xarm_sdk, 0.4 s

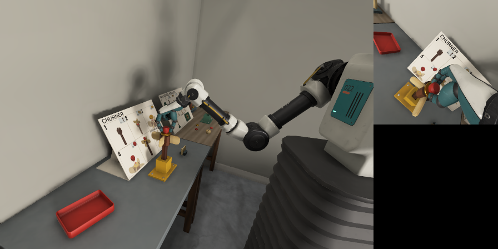R 592 -232 234, 0 0 -100, 100 -7 0, 24, tips 16 27 124, 23 66 125, 6 67 125, -10 41 57, -22 42 51. Base. Camera 474 477 563, 3 -92 -38, -99 -8 11
arm.set_servo_cartesian([591.6, -231.9, 234.2, -180.0, 0.0, 85.8])
arm.set_gripper_position(216)
arm.move_thumb(15.9, 27.1, 124.0)
arm.move_index(23.2, 66.3, 125.0)
arm.move_middle(6.4, 66.7, 125.2)
arm.move_ring(-9.9, 41.5, 56.7)
arm.move_little(-21.5, 41.5, 51.3)
base.move(0.0, 0.0, 0.0)

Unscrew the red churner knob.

arm.set_servo_cartesian([591.7, -231.7, 234.3, -180.2, -0.1, 135.7])
arm.set_gripper_position(85)
arm.move_thumb(16.0, 44.4, 119.0)
arm.move_index(22.3, 59.0, 123.1)
arm.move_middle(5.8, 58.4, 122.3)
arm.move_ring(-10.2, 42.8, 56.0)
arm.move_little(-21.0, 41.0, 51.7)
base.move(0.0, -0.1, 0.0)
